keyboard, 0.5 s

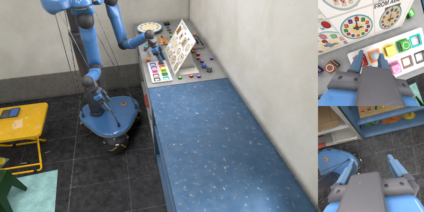R -388 1111 1385, 43 90 6, 14 0 -99, 94. L -14 1043 1839, 41 90 -15, -35 0 -94, 46. Base. Camera 1884, -3 63 77, 100 4 0

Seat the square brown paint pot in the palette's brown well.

L> a8 w88 e19
